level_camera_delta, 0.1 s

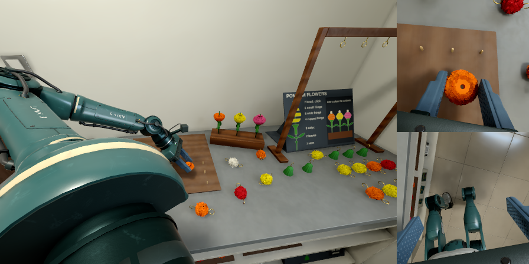R 380 124 -5, 0 100 0, 58 0 -82, 110. L -40 420 425, 58 82 -3, -4 0 -100, 42. Base. Head 55 32. Camera 498, 0 54 84, 100 0 0

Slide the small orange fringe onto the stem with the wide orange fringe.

R500500500 L518468540500491500498 B500500500
